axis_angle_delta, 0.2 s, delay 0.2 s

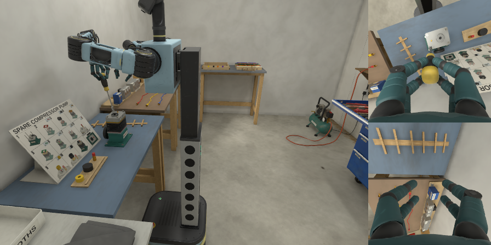R 404 -327 324, 36 -9 -93, 92 19 34, 46, tips 18 -31 131, 19 31 131, -19 31 131, -19 -31 131. L 410 -65 384, -19 -1 -98, 28 96 -6, 6, tips 19 12 129, 19 -10 130, -19 -10 130, -19 13 130. Base. Camera -204 1111 667, 11 -90 -42, -99 -12 0

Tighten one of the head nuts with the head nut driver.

right position: 0.0 0.0 0.0; thumb: 0.0 0.0 0.0; index: 0.0 0.0 0.0; middle: 0.0 0.1 0.0; ring: 0.0 -0.1 0.0
left position: -0.5 0.1 0.0; rotation: -0.19 0.00 -0.98 39.3; gripper: 0.0; thumb: -0.1 -1.1 -0.5; index: 0.0 1.8 -1.0; middle: 0.0 1.8 -0.9; ring: 0.0 -2.1 -1.0
base: 0.0 0.0 0.0
